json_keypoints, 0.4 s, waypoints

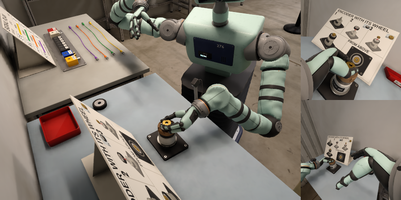R 393 -187 269, 24 75 -62, 97 -22 10, 81, tips 13 -10 103, 18 89 104, 3 90 105. L 635 26 95, 40 -85 -34, -91 -42 0, 4, tips 15 -27 103, 14 -46 103, 5 -42 55. Base. Camera 1042 286 619, -61 -45 -65, -55 83 -6
{"right": {"points": [364.8, -276.8, 344.1, 344.2, -176.1, 264.3, 441.8, -198.6, 274.3], "thumb": [12.6, -10.3, 103.3], "index": [17.8, 89.0, 104.3], "middle": [3.4, 89.6, 105.3]}, "left": {"points": [587.4, 127.6, 136.0, 624.5, 20.5, 94.9, 646.2, 30.6, 95.0], "thumb": [15.4, -27.3, 103.2], "index": [14.5, -46.3, 103.4], "middle": [4.9, -41.5, 55.1]}, "base": [0.0, 0.0, 0.000]}

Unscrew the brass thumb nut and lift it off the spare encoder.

{"right": {"points": [363.8, -275.9, 344.6, 343.4, -175.3, 264.6, 441.0, -197.8, 274.8]}, "left": {"points": [562.7, 116.0, 137.9, 627.1, 22.8, 97.2, 642.5, 35.6, 97.3], "thumb": [20.3, -70.8, 72.3], "index": [23.4, -8.3, 71.9], "middle": [5.2, -38.7, 55.8]}, "base": [0.0, 0.1, 0.000]}
